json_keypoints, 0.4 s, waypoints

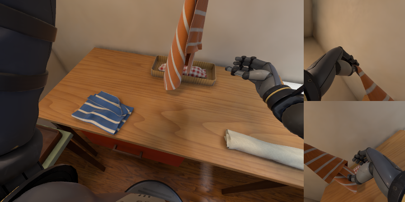R 532 -148 1146, 51 84 -17, 85 -52 0, 46, tips 15 16 124, 21 77 125, 4 78 125, -13 78 122, -27 80 110. L 649 13 1482, 66 39 -64, -55 -33 -77, 0, tips 14 -42 125, 22 -52 126, 3 -50 126, -13 -47 122, -28 -49 109. Base. Head 15 52. Camera 123 19 1407, 60 16 -79, 26 -97 0
{"right": {"points": [470.3, -249.2, 1166.4, 503.9, -131.2, 1145.5, 560.2, -165.6, 1145.7], "thumb": [15.0, 16.4, 124.3], "index": [21.1, 77.2, 125.2], "middle": [3.8, 77.5, 125.1], "ring": [-12.5, 77.7, 121.7], "little": [-27.4, 80.0, 109.5]}, "left": {"points": [569.3, -33.9, 1558.5, 643.5, 9.7, 1474.3, 654.5, 16.2, 1489.8], "thumb": [14.3, -41.7, 124.6], "index": [22.2, -52.1, 126.2], "middle": [2.9, -50.3, 126.2], "ring": [-12.9, -47.4, 121.8], "little": [-27.9, -49.3, 108.8]}, "base": [0.0, 0.0, 0.000], "head": [0.261, 0.907]}

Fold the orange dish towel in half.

{"right": {"points": [470.2, -249.2, 1166.4, 503.7, -131.2, 1145.6, 560.2, -165.7, 1145.8], "thumb": [15.1, 16.1, 124.3], "index": [21.0, 77.3, 125.2], "middle": [3.9, 77.6, 125.0], "ring": [-12.5, 77.8, 121.7], "little": [-27.4, 80.2, 109.5]}, "left": {"points": [569.1, -33.9, 1558.6, 643.4, 9.8, 1474.5, 654.4, 16.3, 1489.9], "thumb": [18.5, -71.3, 109.8], "index": [18.9, -32.4, 117.2], "middle": [4.5, -41.5, 121.2], "little": [-27.7, -49.2, 108.7]}}
